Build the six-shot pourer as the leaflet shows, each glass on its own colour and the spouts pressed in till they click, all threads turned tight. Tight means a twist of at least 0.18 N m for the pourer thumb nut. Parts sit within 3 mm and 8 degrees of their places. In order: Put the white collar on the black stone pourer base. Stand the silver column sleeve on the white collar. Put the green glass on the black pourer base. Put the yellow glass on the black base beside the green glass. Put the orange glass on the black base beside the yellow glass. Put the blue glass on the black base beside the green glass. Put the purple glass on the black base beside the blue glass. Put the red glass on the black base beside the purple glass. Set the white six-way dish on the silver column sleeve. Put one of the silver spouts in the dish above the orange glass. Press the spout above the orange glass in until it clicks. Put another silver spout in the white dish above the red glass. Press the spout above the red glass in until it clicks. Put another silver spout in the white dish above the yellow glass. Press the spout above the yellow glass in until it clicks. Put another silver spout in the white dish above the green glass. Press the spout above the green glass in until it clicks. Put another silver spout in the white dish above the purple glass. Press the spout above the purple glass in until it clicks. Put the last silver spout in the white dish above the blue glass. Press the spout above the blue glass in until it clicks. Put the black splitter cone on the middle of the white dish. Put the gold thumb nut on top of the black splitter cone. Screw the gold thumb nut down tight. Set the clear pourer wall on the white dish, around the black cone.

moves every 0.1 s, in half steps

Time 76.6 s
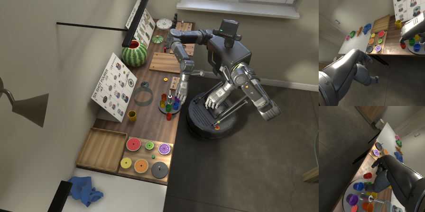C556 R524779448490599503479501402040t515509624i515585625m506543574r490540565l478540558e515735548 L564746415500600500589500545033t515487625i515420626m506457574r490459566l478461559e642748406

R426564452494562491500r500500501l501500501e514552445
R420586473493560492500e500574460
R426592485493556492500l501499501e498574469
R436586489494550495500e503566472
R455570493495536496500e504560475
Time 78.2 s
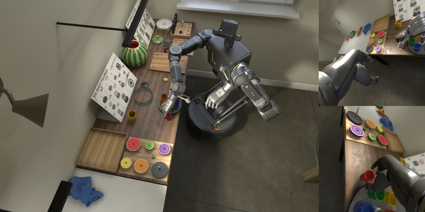C556 R503810439500600500428500431033t515513624i515579625m506543574r490540566l479539560e516760536 L564746415500600500589500545033t515487625i515420626m506457574r490459566l478461559e642748406

R500518503i500495500
R500506503t500504500
R500500503t500504500i500496500
Rt500504500i500496500
Rt500504500
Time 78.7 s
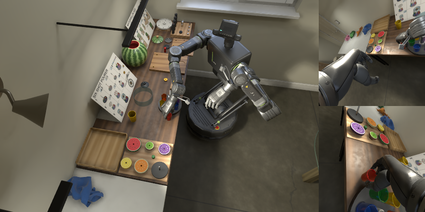C556 R503814439500600500428500431024t515518624i515573625m506543574r490540566l479539560e516761536 L564746415500600500589500545033t515487625i515420626m506457574r490459566l478461559e642748406

Rt500504500i500496500
Rt500504500
Rt500502500i500499500
Rt500507499i500494499m500500498r500500498l500500498
Rt501512497i501488497m500500497r500500497
R500486503t501513497i502486497m500500497l501500497
R500466503t501514497i502485497m500500497r500500497l501501497
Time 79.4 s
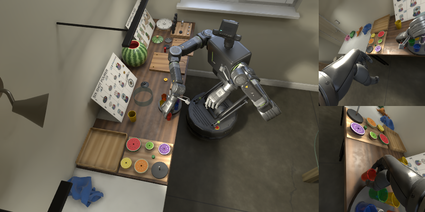C556 R503812439500600500428500431019t515522624i516570625m506544571r490540564l479539557e516761536 L564746415500600500589500545033t515487625i515420626m506457574r490459566l478461559e642748406

R492438504m500500497r500500497
R481416506m500500497r500500497l500500498
R470398507m500500497r500500497l500500498e509450502
R461380508e514442501
R458372516m500500497r500501497l500501498e516440499
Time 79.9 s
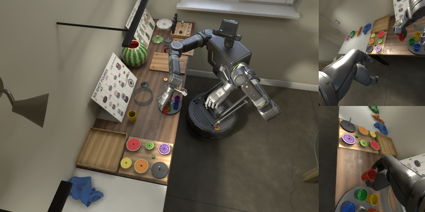C556 R497792439500600500428500431019t515522624i516569625m506544567r490540560l479540554e517750536 L564746415500600500589500545033t515487625i515420626m506457574r490459566l478461559e642748406

R462374527500498500500e512444507
R470386553499496502500m500500497r500501498l500501498
R481404588499496502500
R495438616500494500500m500501498r499501498l500501499
R507466630500494500500e446486625
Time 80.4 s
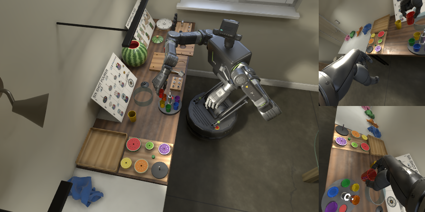C556 R490766459499600499430499428019t515522624i515569625m506544563r490542557l478541551e512739550 L564746415500600500589500545033t515487625i515420626m506457574r490459566l478461559e642748406

R520500630501492498500e452502627
R533530625501492498500e460516625
R544564598
R553594563501496498500
R557616531
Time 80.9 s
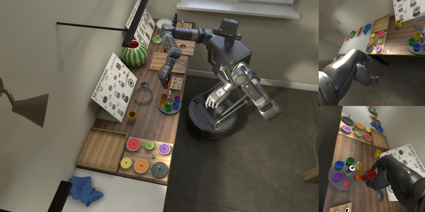C556 R498776482499600499434499425019t515522624i515569625m506545563r490542556l478542551e503744578 L564746415500600500589500545033t515487625i515420626m506457574r490459566l478461559e642748406

R554620508
R546604499e493544490
R536584499e496532489
R523560500
R512546501
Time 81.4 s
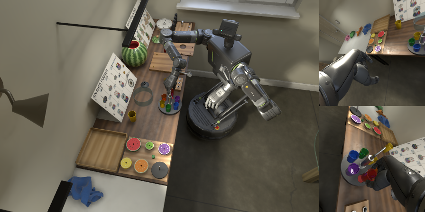C556 R509802482500600500434500425019t515522624i515569625m506545563r490542556l478542551e501754577 L564746415500600500589500545033t515487625i515420626m506457574r490459566l478461559e642748406

R503532502
R500514503
hold
hold
R500506503498500503500
R502514504
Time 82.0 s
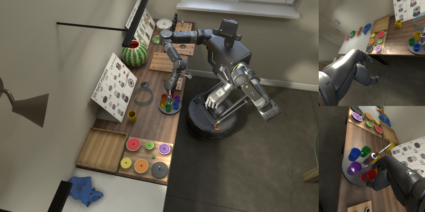C556 R509805482500600500434500425019t515522624i515569625m506545563r490542556l478542551e500757577 L564746415500600500589500545033t515487625i515420626m506457574r490459566l478461559e642748406

R502518504
R500514503499500502500
hold
R502502501
hold
hold
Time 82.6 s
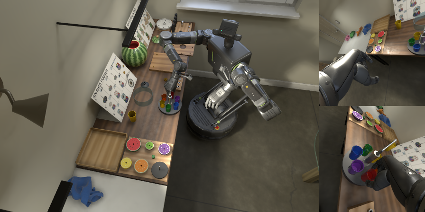C556 R509809482498600499434498425019t515522624i515569625m506545563r490542556l478542551e500759577 L564746415500600500589500545033t515487625i515420626m506457574r490459566l478461559e642748406

R500498503
Rt501507499i501493498
R500496503t501500500i500499500
Rt500499500i500501500
R500494503t500499500i500502500
R502484504t499498500i500502500
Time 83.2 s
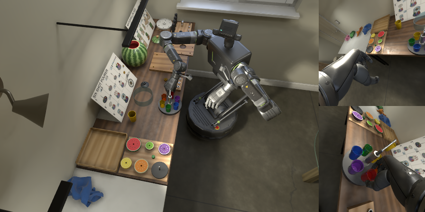C556 R509809482498600499434498425023t516520624i515572626m506545563r490542556l478542551e500759577 L564746415500600500589500545033t515487625i515420626m506457574r490459566l478461559e642748406

R501466506t499497500i500502500
R499456524498504499500t500492500i500509500m500499504r500499504l500499501
R498460559498512496500t500492500m500498507l501498505e500476550
R496466595498520496500t500496500m500498507r500499507l500499504e500478583
R494468621498526493500t500499500m500500506l500499503e506484605
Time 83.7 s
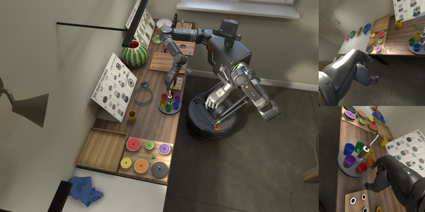C556 R508800495500600497427498431034t515512624i515581626m506542570r490541562l478540555e500755587 L564746415500600500589500545033t515487625i515420626m506457574r490459566l478461559e642748406

R494468634499528492500m500501505r500500504l500500502e514490618
R494468638499528492500e524492624
R494468638499528492500r500500502l501500502e535496629
R494468638499530492500e547498631
R495468639499530492500l500500502
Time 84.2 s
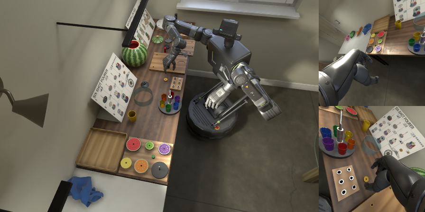C556 R507793526505600494414502450034t515513624i515581626m506544574r490540565l478540558e508753619 L564746415500600500589500545033t515487625i515420626m506457574r490459566l478461559e642748406

R494470641499528492500
R494472641499528492500l500500501
R493474642498530493500
R494478641498530493500
R494484644498530493500
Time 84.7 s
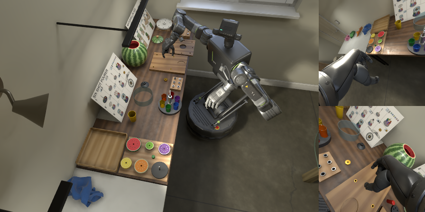C556 R505786564510599489403507475034t515513624i515581626m506544574r490540566l478540559e530759649 L564746415500600500589500545033t515487625i515420626m506457574r490459566l478461559e642748406

R496490642495528494500
R494494644494528495500e633550570
R496496642494528495500e627550548
R496498642494530495500e620548533
R495498639495530496500e607540521
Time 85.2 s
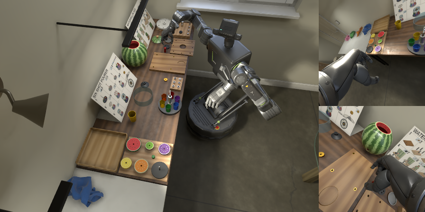C556 R504785596510598481401510497034t515513624i515581626m506544574r490540566l478540559e563771665 L564746415500600500589500545033t515487625i515420626m506457574r490459566l478461559e642748406

R494500641495530496500e594536511
R494500641495528496500e580530503
R494500638494528495500e563524500
R494498641494530495500e550518497
R494498641495530496500e540510497
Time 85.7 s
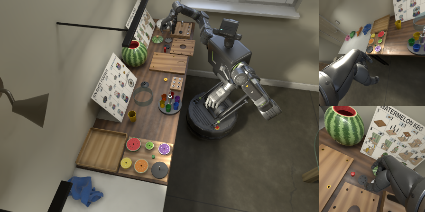C556 R503785631508596472403514522034t515513624i515581626m506544574r490540566l478540559e582778666 L564746415500600500589500545033t515487625i515420626m506457574r490459566l478461559e642748406

R494500641495530496500e527506498
R494500638495528496500e516498499
R494498638495528496500e504492501
R494498638495530496500e493488502
R493506635495530496500
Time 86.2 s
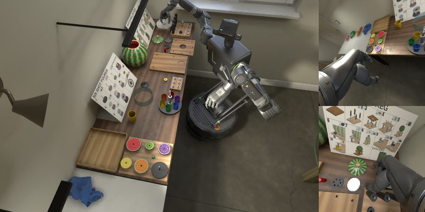C556 R501785671503593465414520546034t515513624i515581626m506544574r490540566l478540559e586778666 L564746416500600500589500545033t515487625i515420626m506457574r490459566l478461559e642749406

R493520632495530496500
R494538631495530496500
R493558622494530498500
R494568608496528499500
R494568591497526500500e480514497
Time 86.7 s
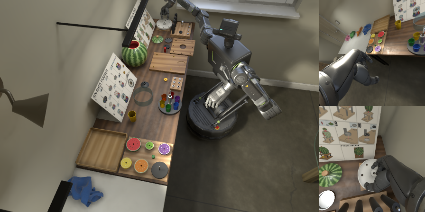C556 R500798702495591459428526565034t515513624i515581626m506544574r490540566l478540559e582776667 L564746416500600500589500545033t515487625i515420626m506457574r490459566l478461559e642749406

R493560565499520502500e481514498
R494550535
R494532511502504501500
hold
hold
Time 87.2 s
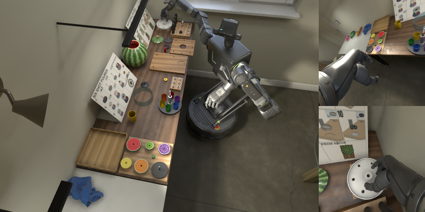C556 R500808709492591458433526569034t515513624i515581626m506544574r490540566l478540559e580778666 L564746416500600500589500545033t515487625i515420626m506457574r490459566l478461559e642748406

hold
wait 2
R500498497
R499498494
R498498493
hold
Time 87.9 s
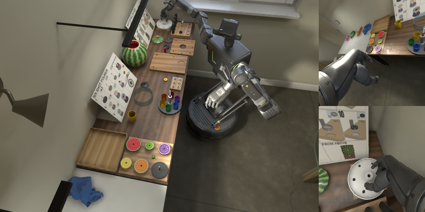C556 R499808708492591459433526569034t515513624i515581626m506544574r490540566l478540559e580779666 L564746416500600500589500545033t515487625i515420626m506457574r490459566l478461559e642748406

hold
Rt500501500
R498504496t500505500i500495500
R497514498501500498500
R498522499t500505500i500495500
R498524499t500504500i500495500
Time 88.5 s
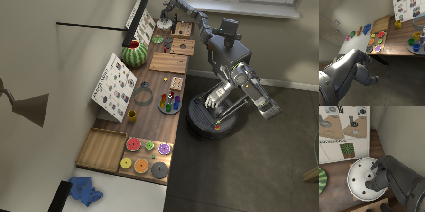C556 R499810708492591459433526570027t515517624i515576626m506544574r490540566l478540559e580779666 L564746416500600500589500545033t515487625i515420626m506457574r490459566l478461559e642748406

R500522497t500504500i500495500
R500514497t500504500i500495500
R502510497t500504500i500495500
Rt499504500i499496500
R501508498t499499500i499496500
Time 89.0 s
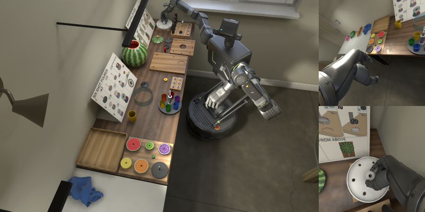C556 R499813708491591459433525570019t515521625i515567625m506544574r490540566l478540559e581780666 L564746415500600500589500545033t515487625i515420626m506457574r490459566l478461559e642748406

Rt500501500i499500500
Rt501510498i501493498m500500499r500500499l501500499
Rt502520495i502486496m500500497r500500497l501500498
Rt502525493i503481494
Rm500500497r500500497l501500497
Ri502481494m500500497r500500497
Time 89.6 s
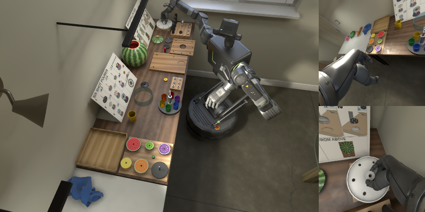C556 R499813708492591459433525570016t516523624i516565624m506544571r490540563l479540557e581781666 L564746415500600500589500545033t515487625i515420626m506457574r490459566l478461559e642748406

R500492497m500500497l501501498
R499472494m500500497r500500497l500500498
R492444484498496499500t502519495i502484495m500500497l500500498
R479418464498492499500t502516496i503484495m500500497r500501497l500500498
R468400446500488500500t501513497i502486496m500500497r500501497l500501498
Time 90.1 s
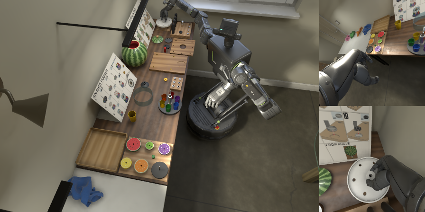C556 R497805705493591458432526568015t515524624i515566625m507544566r490540559l479540553e579777666 L564746416500600500589500545033t515487625i515420626m506457574r490459566l478461559e642748406

R461388435500486500500t502516496i503484495m500500497l500501498e460470500
R459386429500484500500t502518495i502482494m500501498r500501498e448468499
R459388421500484500500t502521494i503480493l500501499e442468497
R466398409498484499500i503479493r500502499
R471412393498482499500t502521494
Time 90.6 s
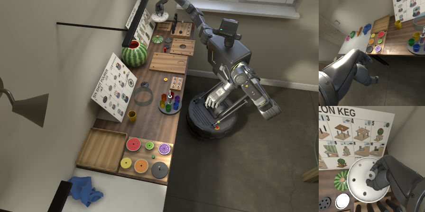C556 R488778687499591458423526559016t515524624i516566625m507545563r490542556l478542551e568769666 L564746416500600500589500545033t515487625i515420626m506457574r490459566l478461559e642748406

R479434379500482500500
R488456370500482500500
R495476364500484500500
R500488360498484499500e490506497
R502496358498484499500
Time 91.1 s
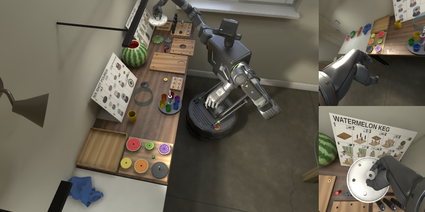C556 R485768654505591459415526547016t515525624i516566625m507545563r490543556l478542551e563768665 L564746416500600500589500545033t515487625i515420626m506457574r490459566l478461559e642748406

R502498358498484499500
R503498357498484499500
R504498358498484499500
R503498360497484500500
R502498358497484500500
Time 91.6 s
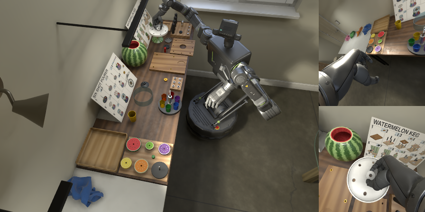C556 R486768619511591460410526535016t515525624i516566625m507545563r490543556l478542551e556766663 L564746416500600500589500545033t515487625i515420626m506457574r490459566l478461559e642749406

R502498358498484499500
R503496360498484499500
R503496360500484500500
R503498360500484500500e415476446
R505498361498484499500e415470441
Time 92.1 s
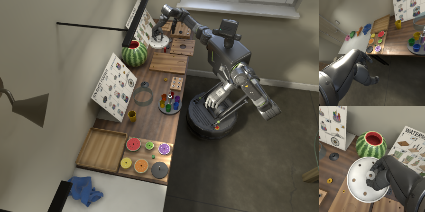C556 R487768583517591462406526522016t515525624i516566625m507545563r490543556l478542551e536761653 L564746415500600500589500545033t515487625i515420626m506457574r490459566l478461559e642748406

R506496362497484500500t503521494e418470433
R509496362499484502500e419472421
R510496360499486502500e420472410
R515496361500486500500e427474405
R519498362498484499500e434474395
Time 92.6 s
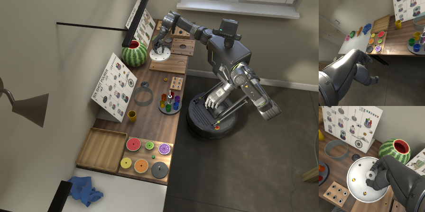C556 R489768548522591464404527509016t515525624i516566625m507545563r490543556l478542551e515753632 L564746415500600500589500545033t515487625i515420626m506457574r490459566l478461559e642748406

R524496362497484500500e443474392
R527496365499484502500e451478388
R528496366499484502500e461476383
R530496364500484500500
R528498366498486499500
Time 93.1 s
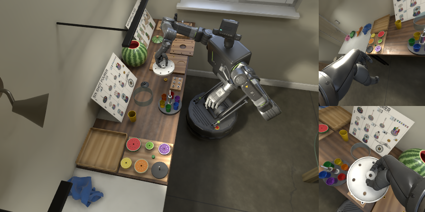C556 R495768516526591467404527496016t515525624i516566625m507545563r490543556l478542551e503747603 L564746415500600500589500545033t515487625i515420626m506457574r490459566l478461559e642749406

R528496366497486500500
R528498366497486500500e499484379
R529496369499484502500e509484379
R526496376499486502500e517486385
R522498394499488502500e520492400
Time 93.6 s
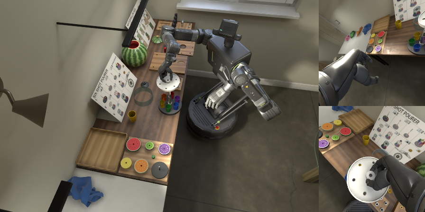C556 R502768478531591472405527483016t515525624i516566625m507545563r490543556l478542551e504743571 L564746415500600500589500545033t515487625i515420626m506457574r490459566l478461559e642748406

R515506426497492500500e516500429
R508518463e506510465
R500520490
R499510502
R499502504500500500500
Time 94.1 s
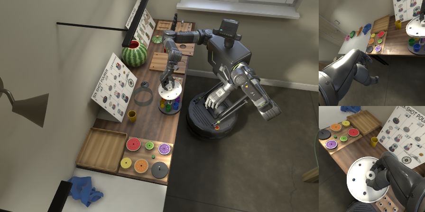C556 R504772467532591472406527479016t515525624i516566625m507545563r490543556l478542551e506745562 L564746415500600500589500545033t515487625i515420626m506457574r490459566l478461559e642748406

hold
hold
hold
hold
R501496506
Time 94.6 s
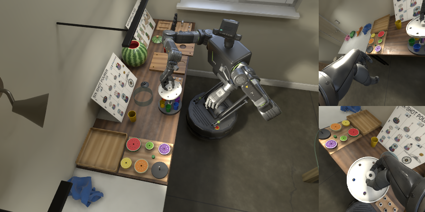C556 R504772467532591473406527479016t515525624i516566625m507545563r490543556l478542551e506745562 L564746415500600500589500545033t515487625i515420626m506457574r490459566l478461559e642748406

R504496508
R504496508
hold
hold
hold
R503498502498498509500
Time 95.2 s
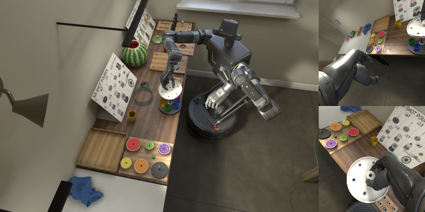C556 R505772468532591472406527479016t515525624i516566625m507545563r490543556l478542551e505745563 L564746415500600500589500545033t515487625i515420626m506457574r490459566l478461559e642748406

R505500504496496515500
R505508504496496512500
R502518504498498506500
R500526503
R500528503
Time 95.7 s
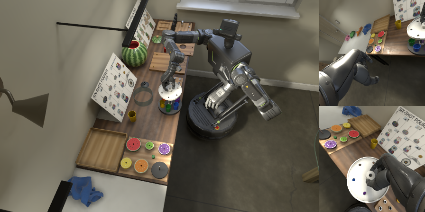C556 R505776468526592472405519477016t515525624i516566625m507545563r490543556l478542551e505746564 L564746415500600500589500545033t515487625i515420626m506457574r490459566l478461559e642748406

R500530503
R500530503
R500530503
R502530504
R500530503e496512505
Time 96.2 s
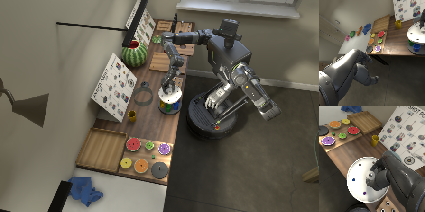C556 R505784468526592472405519477016t515525624i516566625m507545563r490543556l478542551e503751565 L564746415500600500589500545033t515487625i515420626m506457574r490459566l478461559e642748406

R500528503t503520494i502478492
R500522503
R500514503
R502506504
hold
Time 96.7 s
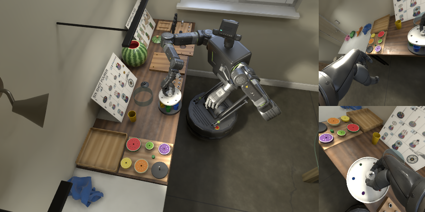C556 R505790468526592472405519476016t517525624i515566625m507545563r490543556l478542551e503754566 L564746415500600500589500545033t515487625i515420626m506457574r490459566l478461559e642748406

hold
Rt500515496i503484495
R500496503t500505499i501494499
R500494503t500499500i500501500
R500490503t500499500i500501500
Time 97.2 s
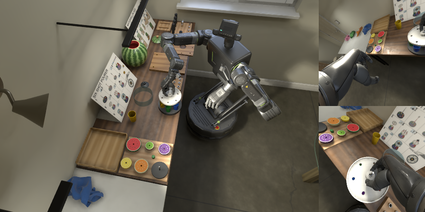C556 R505790468526592472405519476018t517523624i515568625m507545563r490543556l478542551e503754566 L564746415500600500589500545033t515487625i515420626m506457574r490459566l478461559e642748406

R496476509t500499500i500502500
R491464518t500498500i500502500
R487464540502496501500t500494500i500506500m500500502r500499501l500499501
R486472565503494502500t499495500i500506500m500499506r500499502
R485482594504490505500i500505500m500500506r500498506l501498505e489494584
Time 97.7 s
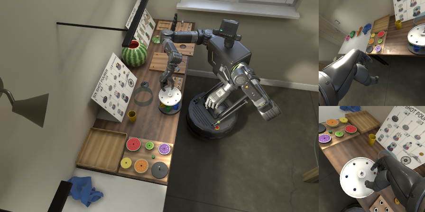C556 R502783478525593473405518474025t517518624i515574625m507544567r490542557l478541552e502751572 L564746415500600500589500545033t515487625i515420626m506457574r490459566l478461559e642748406

R486492615507488508500t499499500m500500506r500499504l501499503e492496604
R485496629508484509500m500500505r500497504l501499506e498502619
R486498632508484509500t499500500m500499504r500498503e507506620
R487498633508484509500m500499503r500499503l500499504
R487498633508484509500l500500502
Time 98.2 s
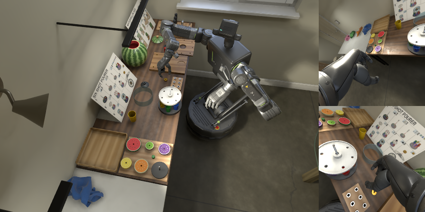C556 R498782510520596482408513463026t515518624i515576625m507543574r490539564l479539559e502752602 L564746415500600500589500545033t515487625i515420626m506457574r490459566l478461559e642748406

R486500635508484509500r500501502
R484504634508484509500
R484508634507484508500
R486512632507486508500r500500501
R486516635507486510500
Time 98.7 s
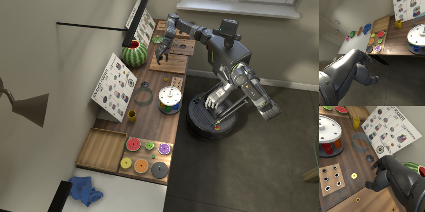C556 R494784540515598489412508453026t515518624i515576625m507543574r490540565l479539560e515758633 L564746415500600500589500545033t515487625i515420626m506457574r490459566l478461559e642749406

R487520633507484510500
R486522632507484510500
R487524630506484509500
R487524630506484509500
R487522630506484509500
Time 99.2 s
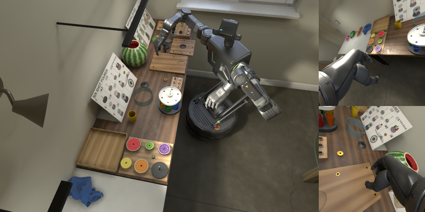C556 R490791577507600496420503440026t515518624i515576625m507543574r490540566l479539560e542763657 L564746415500600500589500545033t515487625i515420626m506457574r490459566l478461559e642749406

R487522620506486509500e598514546
R489520607506488509500
R491514578504490508500
R495510554504494505500
R498506526
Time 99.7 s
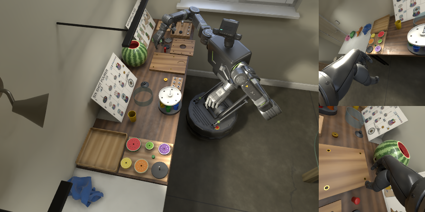C556 R488795599500600500425500434026t515518624i515576625m507543574r490540566l479539560e561765665 L564746416500600500589500545033t515487625i515420626m506457574r490459566l478461559e642748406

hold
hold
hold
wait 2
R498498496
R499498494
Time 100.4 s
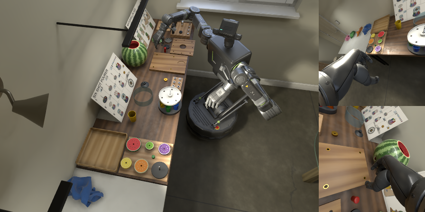C556 R487795599500600500425500434026t515518624i515576625m507543574r490540566l479539560e562765665 L564746415500600500589500545033t515487625i515420626m506457574r490459566l478461559e642748406

hold
hold
hold
B500501500
B502505498
B504512495
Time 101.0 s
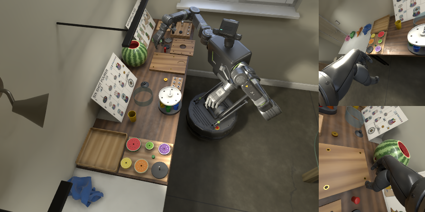C556 R488796598500600500425500434026t515518624i515576625m507543574r490540566l479539560e562765664 L564745415500600499589500545033t515487625i515420626m506457574r490459566l478461559e642748405

B507520492
B510528489
B512535486
B514542482
B517547480
